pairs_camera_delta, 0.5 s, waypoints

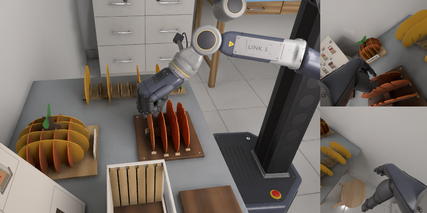R -66 -389 1000, -2 80 60, -100 3 -8, 96, tips 15 -12 123, 21 106 124, 4 106 125, -13 107 122, -28 104 102. L -26 18 734, -9 81 58, 95 -9 28, 3, tips 16 -34 124, 16 -59 126, 7 -45 71, -10 -41 61, -22 -40 55. Base. Camera 539, 3 -80 -60

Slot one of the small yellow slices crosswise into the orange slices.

R: position x=+0 y=+0 z=+0 thumb thumb_x=+0 thumb_y=+0 thumb_z=+0 | L: position x=+2 y=-39 z=-12 grip=-1 thumb thumb_x=-1 thumb_y=-1 thumb_z=+0 index index_x=+0 index_y=+0 index_z=+0 middle middle_x=-1 middle_y=+0 middle_z=+3 ring ring_x=+0 ring_y=+0 ring_z=+4 little little_x=+0 little_y=+0 little_z=+3 | base forward=+0 left=+0 turn_left=+0.0
